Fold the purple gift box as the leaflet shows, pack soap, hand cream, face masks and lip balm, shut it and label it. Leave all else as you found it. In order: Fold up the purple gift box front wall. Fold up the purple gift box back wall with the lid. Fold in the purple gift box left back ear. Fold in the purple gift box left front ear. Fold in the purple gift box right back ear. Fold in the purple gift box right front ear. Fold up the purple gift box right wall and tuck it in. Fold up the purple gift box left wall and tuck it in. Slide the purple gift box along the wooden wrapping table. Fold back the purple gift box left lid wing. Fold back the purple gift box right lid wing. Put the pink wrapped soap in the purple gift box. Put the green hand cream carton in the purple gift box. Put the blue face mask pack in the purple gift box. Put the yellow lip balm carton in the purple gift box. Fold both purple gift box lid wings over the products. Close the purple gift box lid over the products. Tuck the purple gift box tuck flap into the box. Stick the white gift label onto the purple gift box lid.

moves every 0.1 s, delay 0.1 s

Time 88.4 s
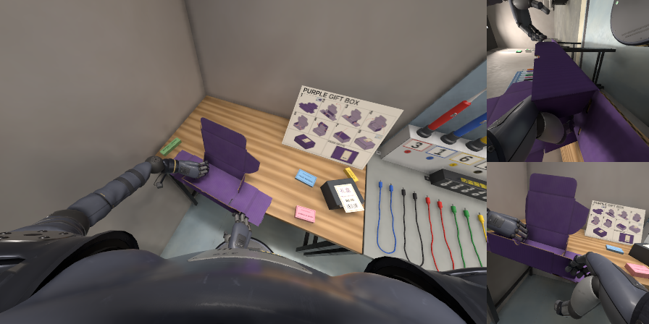C559 R491667285468584544548474584059t515509624i521584625m504584625r488585622l473587609e564621203 L453673350539566564414501551000t516457621i520441625m504444624r488445622l472443610e392603269 E505559

R497502537
R486502534
R476501527i500503500
R468500518e471504519
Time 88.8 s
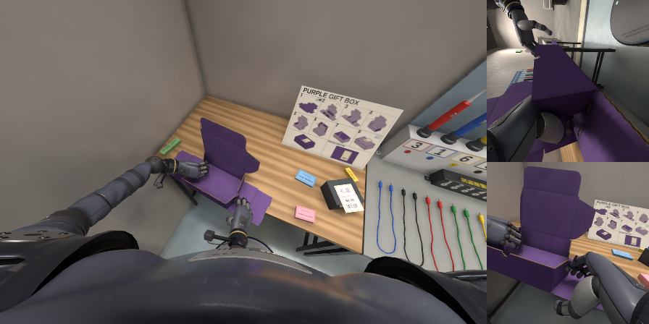C559 R490668300468584545548474583059t515509624i521582625m504584625r488585622l473587609e560625212 L453673350539566564414501551000t516457621i520441625m504444624r488446622l472444610e392603269 E505559

R463499507e476504522
R465498498e482503523
R478499497i500500501e490502514
R496500500e501501506
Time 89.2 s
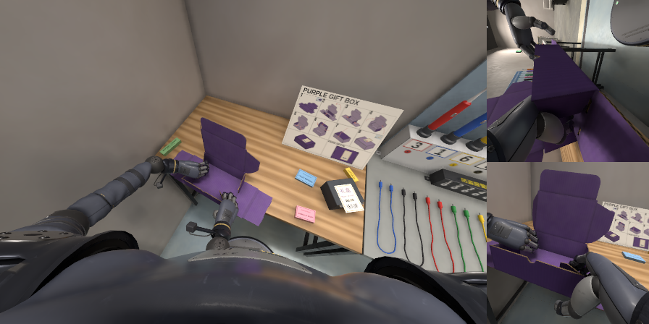C559 R476667303468584545549474583061t515509624i521586625m504584625r488585622l473587609e549627222 L453673350539566564414501551000t516456621i520441625m504444624r488446622l472444610e392603269 E505559

R520502503e522503504
R538502502i500498500e538502499
R543500491
R539497479t500505500m500496500r500496500l500497500
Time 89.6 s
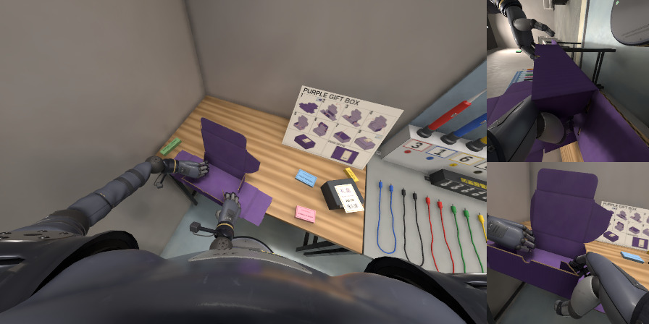C559 R483667304468584545548474583060t515509624i521585626m504584625r488585622l473587609e557627223 L453673350539566564414501551000t516456621i520441625m504444624r488446622l472444610e392603269 E505559

R530492471i500497499m500495500r500495500l500496500
R523487469500501499500t500505500i500496499m500495500r500495500
R520488473498505493500t500504500i500495500m500495500r500495500l500497500
R520491480496510486500t500504500i500495500m500495500r500495500l500497500
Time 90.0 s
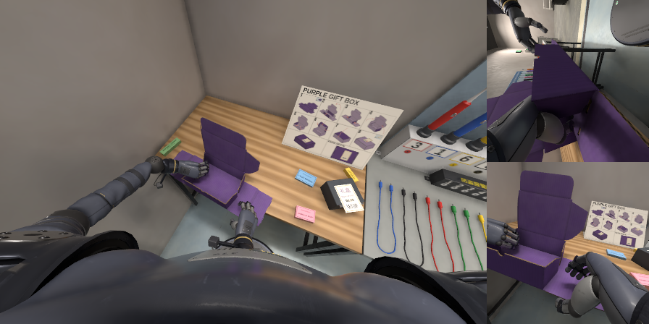C559 R497664292469584545549474583052t515514624i521582625m504580625r488581622l473583610e572624213 L453673350539566564414501551000t516456621i520441625m504444624r488446622l472444610e392603269 E505559

R519495487496513480500t500504500i500495500m500496500r500496500l500497500e478499488
R518499492497514476500t500499500i500499500m500501500l500496500e472501495
R514504493502512475500t500504500i500498500m500499500e474501499
R510509493508507476500t500502500i500498500l500499500e482502504
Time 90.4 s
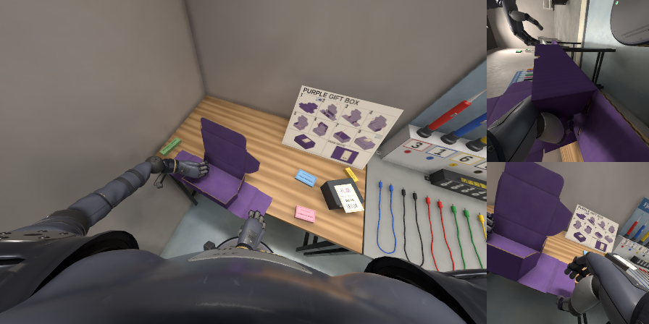C559 R507661285500590543554463576043t515518624i521577625m504575625r488576622l473579610e565623206 L453673350539566564414501551000t516456621i520441625m504444624r488446622l472444610e392603269 E505559

R507513493514501476500t500505500l500499500
R505514494517498477500t500500501
R502509497511498486500t500499500
hold
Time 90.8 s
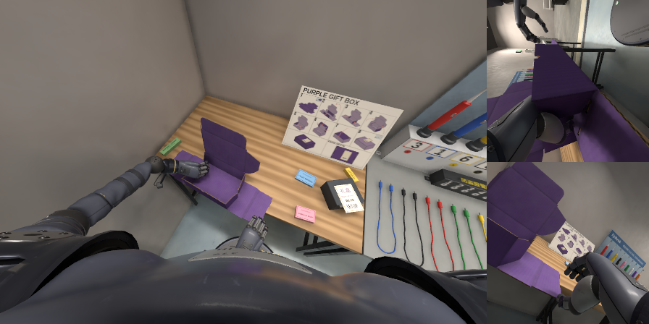C559 R512665282533574559538432563039t515521624i521575625m504574625r488575622l473577610e559624209 L453673350539566564414501551000t516456621i520441625m504444624r488446622l472444610e392603269 E505559

hold
hold
R494483512498498500500
R489466523496496498500
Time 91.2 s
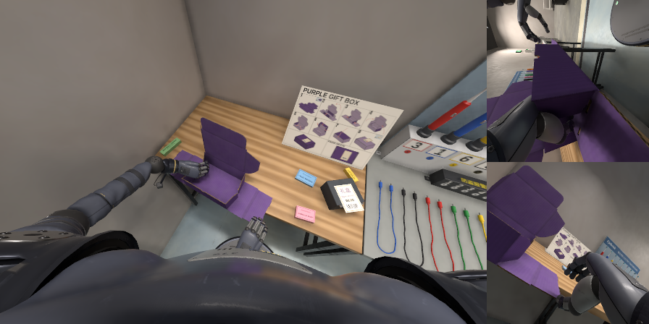C559 R512666282535571561535429561040t515519624i521575625m504574625r488575622l473577610e558624210 L453673350539566564414501551000t516456621i520441625m504444624r488446622l472444610e392603269 E505559

R488466527491491496500
R489473528485484494500
R491479529480479492500
R491482530478475490500t500502500i500498500m500498500r500498500l500498500e512504516
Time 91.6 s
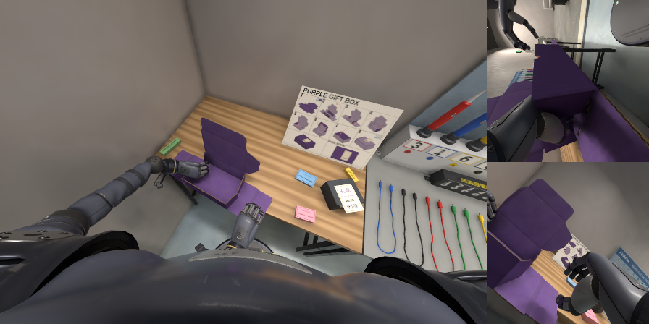C559 R507653292531577555522437575040t515519624i521575625m504574625r488575622l473577610e561625212 L453673350539566564414501551000t516456621i520441625m504444624r488446622l472444610e392603269 E505559

R490485530478473488500t500506499m500499500e509506524
R490488530480472487500t500502500m500499500e504506532
R490492529484470486500t500506499i500497500m500498500e507506538
R491497528489469485500t500498500i500501500m500501500e513504543
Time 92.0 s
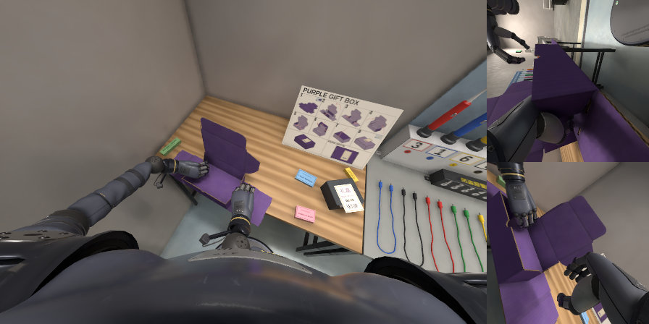C559 R503646304527588539480465592035t515523624i521573625m504573625r488574622l473575610e564627222 L453673350539566564414501551000t516456621i520441625m504444624r488446622l472444610e392603269 E505559

R493502527494468483500i500500501m500500501e519500546
R494506526496468483500t500497501i500501500e523496548
R494508525497469484500m500499500
R495510523497472486500i500499499r500498500l500498500
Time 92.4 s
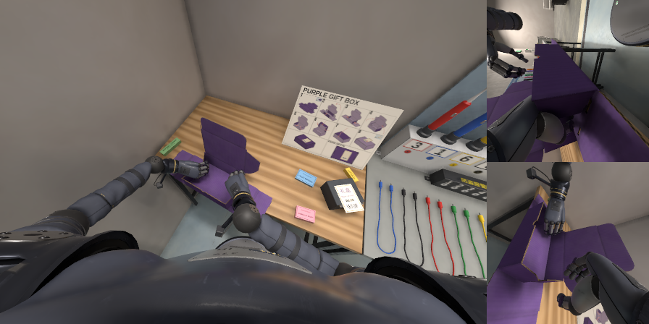C559 R500646316530585543433486573037t515521624i521573626m504573626r488573622l473575610e571627242 L453673350539566564414501551000t516456621i520441625m504444624r488446622l472444610e392603269 E505559

R498516516498481491500t500504499i500496500m500498499
R500522509499491496500t500504500i500498500m500496500r500496500
R501525505t500501500m500499500l500497500
R502525504t501511498i500496499m500497499
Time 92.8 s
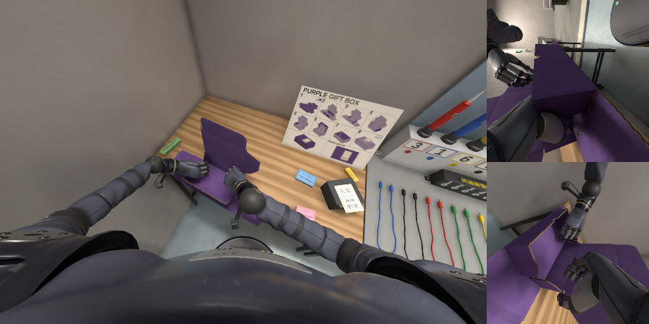C559 R498652323528582550413500550031t515524624i521570625m504571625r488571622l473574610e577624255 L453673350539566564414501551000t516456621i520441625m504444624r488446622l472444610e392603268 E505559

R502525503t500501500i500498500m500499500
R502523504t500507499i500497500m500498500r500496500l500495500
R501515503t499499501i500500501m500498501l500497500
Rt500502500i500497500m500496500r500494500l500495500
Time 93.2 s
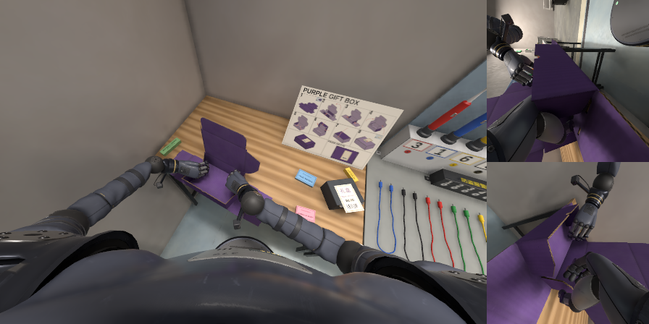C559 R499662325528582550413500550024t515529624i521568625m504568625r488568622l473570610e577625253 L453673350539566564414501551000t516456621i520441625m504444624r488446622l472444610e392603269 E505559

Rt500502501i500496500m500495500r500494500l500495500
Ri500495500m500495500r500494500l500495500
Rt500503500i500496500m500495500r500494500l500494500
Rt500504500i500496500m500495500r500494500l500494500
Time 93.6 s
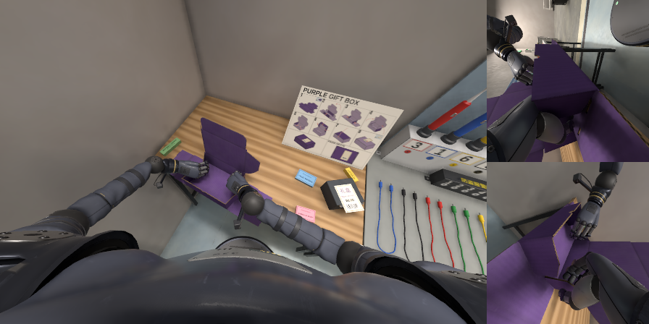C559 R499664325528582550413499550017t515531624i521564625m504563625r488561622l473564610e577625253 L453673350539566564414501551000t516456621i520441625m504444624r488446622l472444610e392603269 E505559

Rt500505500i500495500m500495500r500494500l500494500
Rm500495500r500494500l500494500
Rt500505500i500495500m500495500l500495500
Rt500500499i500495500m500495500r500499499
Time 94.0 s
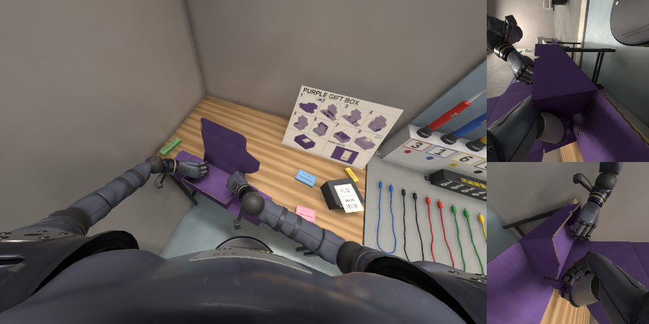C559 R499664325528582550413499550007t515535625i521558625m504557625r487555623l473556610e578625253 L453673350539566564414501551000t516456621i520441625m504444624r488446622l472444610e392603269 E505559

Ri500495500m500495500
R500501501i500495500
Rt502520494i500493497m500497498r501497499l500498500
Rt504536484i499486492m500494495r501496498
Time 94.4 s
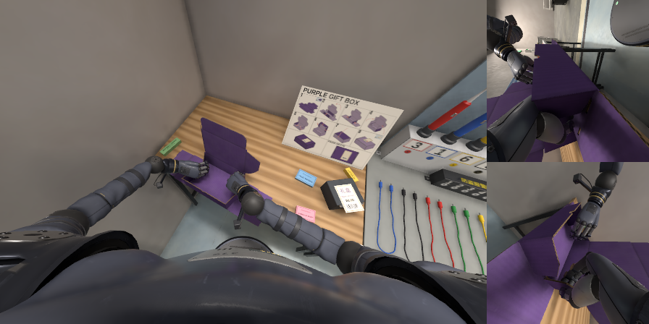C559 R499664325528582550413499550003t515534624i521553626m504552626r487554622l473553610e578625253 L453673350539566564414501551000t516456621i520441625m504444624r488446622l472444610e392603269 E505559

Rt506543476i499482489m501489493r501494497
Rt506538477i498479488m501487492r501492497
Rt505536478m501486492
Rt505536479i499477488
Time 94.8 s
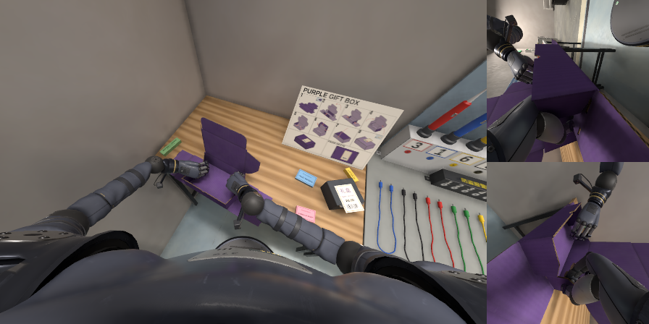C559 R499664325528582550413499550000t515541623i520553625m504554625r488555622l473551610e578625253 L453673350539566564414501551000t516456621i520441625m504444624r488446622l472444610e392603269 E505559

Rr501492496
hold
Lt502494498i500507498
R501501503499499500500 L499504500501501500500t501498500i500502500
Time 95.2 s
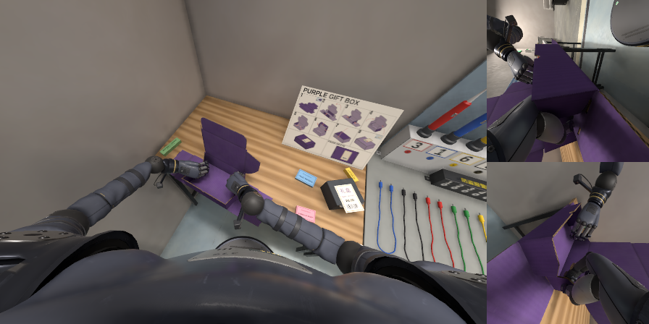C559 R499664325528582550413499549000t516541623i521553625m506554625r488554622l473551610e578625253 L453673350539566564414501551000t516456621i520441625m504444624r488446622l472444610e392603269 E505559

R502502505500497500500 L499502501501502500500t500501500i500499500m500499500r500499500l500499500
R503503506500496500500r501494497 L500501502500503500500t500502500i500498500m500498500r500497500l500497500
R504504507500496499500 L501499502500503500500m500497500
R504506507500496499500 Lt500501500i500499500m500498500
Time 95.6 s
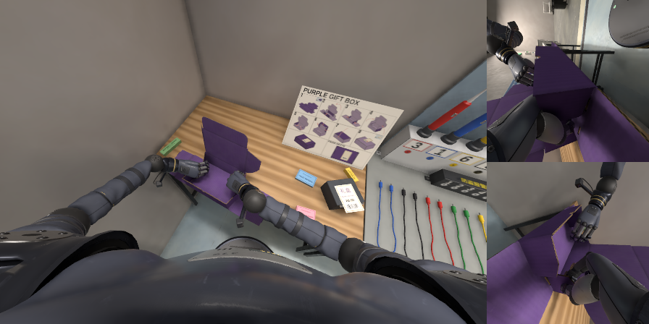C559 R499664327525582551411499545000t516542623i521553625m506553625r488553621l473551610e580624255 L453673350541566563416500554003t516458622i520439625m504442624r488444622l472442610e393603270 E505559

R504506507500496500500i498476487r500496499
R505507507499496500500 Li500502500
R505508507499496500500 Lt499507502i501503500m500502501r500504500l500505500
R505508506500497499500 Li501504500r500505500l500506500
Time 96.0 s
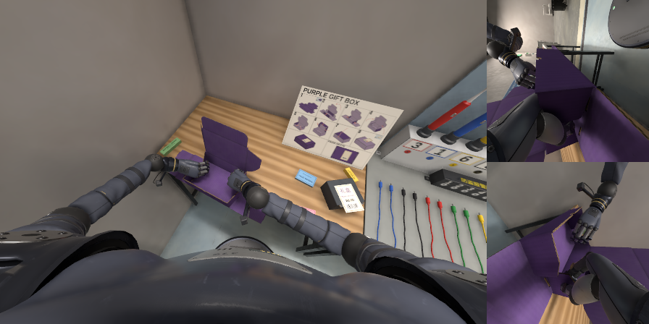C559 R500664329521582553408499539000t517542623i521554625m506552624r488551621l473551610e582622258 L453672351541566563416500555005t516460622i520439625m504441624r488443622l472441610e393603270 E505559

Lt499506502i501504500m500503501r500505500
Li500504500m500504500r500503500
Li500504500m500504500
Li500504500m500505500
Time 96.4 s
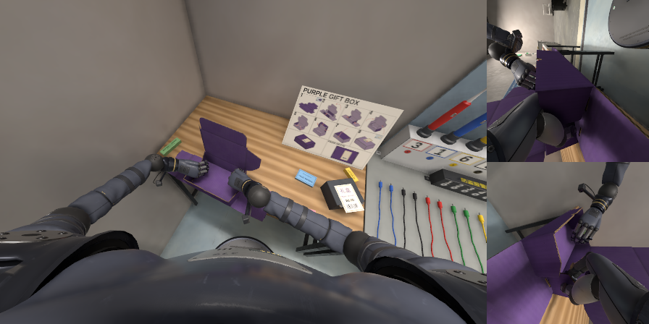C559 R500664330520582554407499537000t517542623i522554625m506552624r488551621l473551610e583621259 L453672350541566563416500555008t515467624i521444625m504445625r488448622l472447610e393603270 E505559

Ri497475485 Li500504500m500504500
Lt500497500i500499500m500499500r500502500l500502500
Lt501491498i500502499m500499499
Lt501485496i499505498m500501499
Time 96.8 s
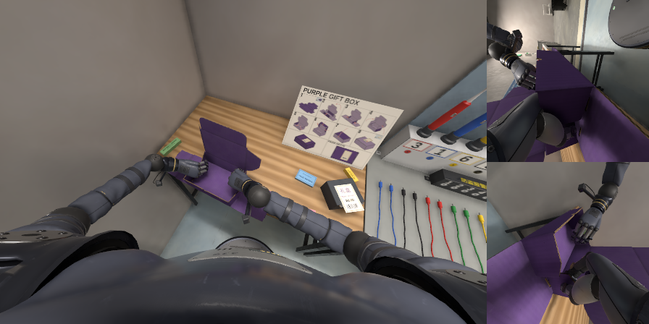C559 R500664330520582554407499537000t517542623i522554625m506552624r488551621l473551610e583621259 L453672350541566563416500555004t515467624i521447625m504448625r487450622l472448610e393603270 E505559

L500502501t502483494i499508497m500503498
L500505501t501485495
L500507500501499499500t501485495i499510496m500503499r500502500l500502500
Rt502534480i497474486 L499507500
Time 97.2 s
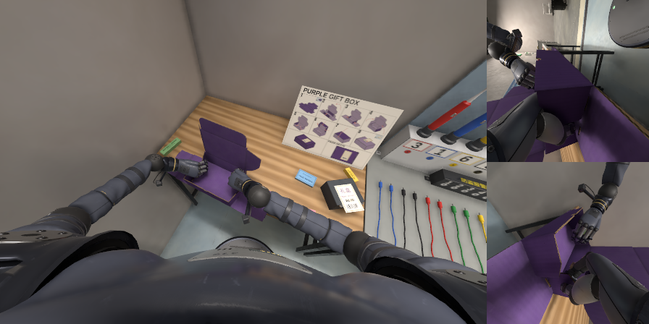C559 R500664330521582554407499537000t517542623i522554625m506552624r488551621l473551610e583621259 L453672351541566563416500554000t515462624i521446625m504449623r487451622l472449610e393603270 E505559

L499507500
R502506503 Li500511496
L500506500501501499500
hold
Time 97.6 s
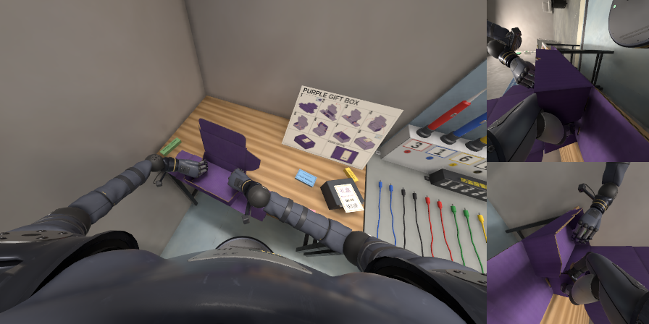C559 R500665330520582554407499537000t517542623i521554625m506552624r488551621l473551610e583621259 L453673351540567563415500553000t515462624i520446625m504450624r487453622l472451610e393603270 E505559

hold
L500505500t501493498i500505498m500501500
L500503500t499500500i499500500m500499500
R502507502 L500501500t500501500i500498500m500498500r500498500l500498500
R501507500 L500500500t500502500i500497500m500497500r500497500l500497500
R500508499 Lt500503500i500496500m500496500r500495500l500495500
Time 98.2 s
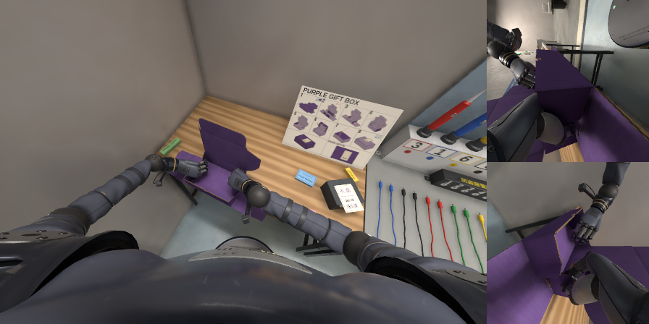C559 R500664330521582554407499537000t517542623i521554625m506552624r488551621l473551610e583622259 L453672351540567563416500554002t515464624i520445626m504449624r488452622l472450610e392603270 E505559

R500508498 L500500501t500504500i500494500m500492501r500492500l500492500
R500508498i497473484r500499500 Lt500505500m500493501r500489500l500489500
R500508498 Lt500504500m500495501r500491500l500492500
R500507499 Ll500495500
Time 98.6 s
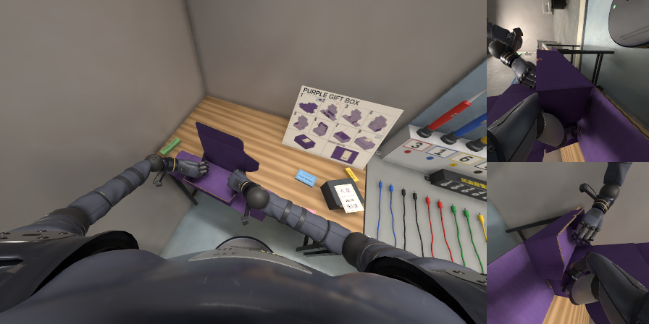C559 R499665329521581554407499537000t517542623i521554625m506552624r488550621l473551610e582622258 L453672350540566563416500554013t515469624i520440625m504441625r488443622l472441609e392603269 E505559

Lt500501500m500499500
Li501500500m500499500
hold
hold
Li500505500m500505500r500505500l500506500
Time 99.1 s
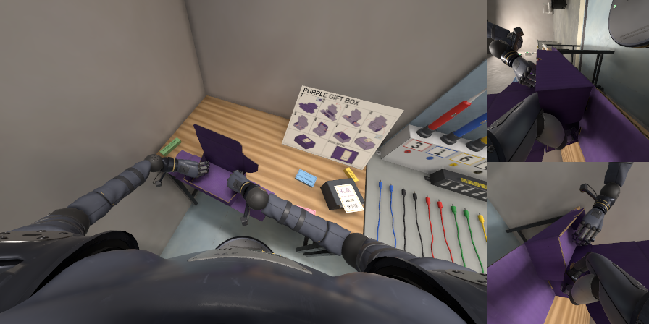C559 R499666328521581554407499537000t517542623i521554625m506552624r488550621l473551610e582622258 L453672350541566563416500554018t515472624i521439625m504439625r488438622l472436609e392603269 E505559

Lt500499500
Li500506500m500505500r500505500l501506500
Li500506500m500505500r500505500l501506500
Li500506500m500505500r500505500
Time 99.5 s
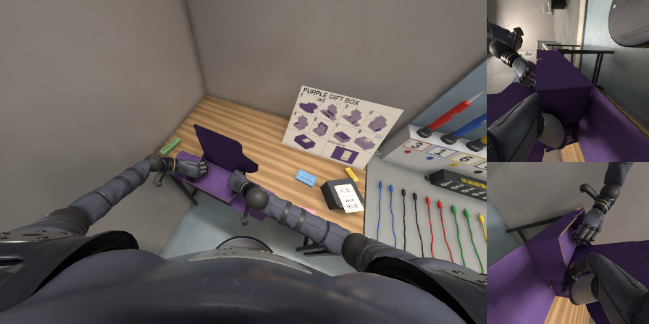C559 R499666328521581554407499537000t517542623i521554625m506552624r488550621l473551610e582622258 L453672350541566563416500554012t515472624i521444626m504444625r487444622l472443610e392603269 E505559

Lt500498500i500502500m500500499r500506500l500505500
Rt501534481m499488494r500498499 Lt500491498i499503498m500500499
Lt501483495i499506496m500502498
Lt502476491i499510495m501505498
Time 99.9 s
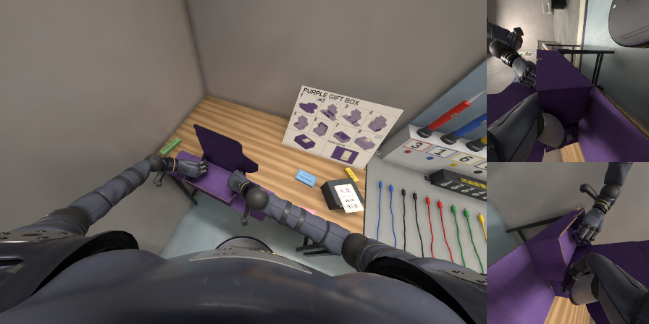C559 R499666328521581554407499537000t516542623i521554625m503552624r488550621l473551610e582622258 L453672350541566563416500554005t515468624i521449625m504447624r487450622l472449610e392603269 E505559

Ri497472484m503490495 Li499510495
L501501498500499500500t502480493i499513495m500504499r500502500l500502500
L500501495500498500500i499514494
L498500493500497499500t501480493i500515494m500503499r500502500
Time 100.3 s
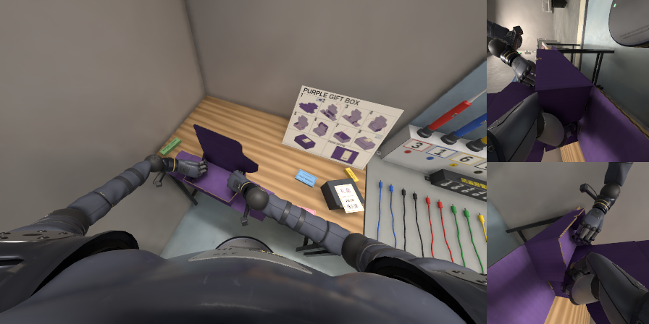C559 R499666328521581554407499537000t516542623i521554625m503552624r487550621l473551610e582622257 L453672350539566564415500553000t516463623i520449625m504451623r487451622l472450610e392603269 E505559

L498500492500497499500t502479492i500516494m500504499
L498503494500497500500t501479492r500501500
L500508496500499500500t500477491
L501508498
